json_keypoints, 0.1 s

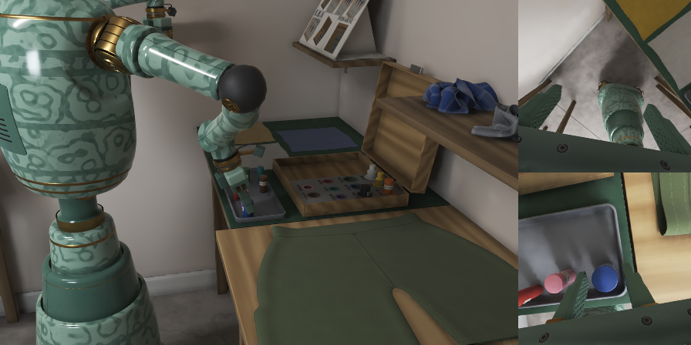R 285 -370 42, 30 -18 -94, -50 -87 0, 45. L 492 269 339, 0 0 -100, 0 -100 0, 110. Base. Camera -556 -1243 630, 66 65 -38, 70 -72 -1
{"right": {"points": [248.2, -349.4, 154.8, 300.9, -342.1, 42.4, 268.4, -398.8, 42.4]}, "left": {"points": [492.1, 269.5, 459.5, 492.2, 204.4, 339.5, 492.0, 334.4, 339.4]}, "base": [0.0, 0.0, 0.000]}

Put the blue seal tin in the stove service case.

{"right": {"points": [248.5, -349.5, 154.4, 300.5, -343.5, 42.0, 269.5, -397.5, 42.1]}, "left": {"points": [492.2, 269.4, 459.5, 492.3, 204.3, 339.5, 492.1, 334.3, 339.5]}, "base": [0.2, -0.1, 0.000]}
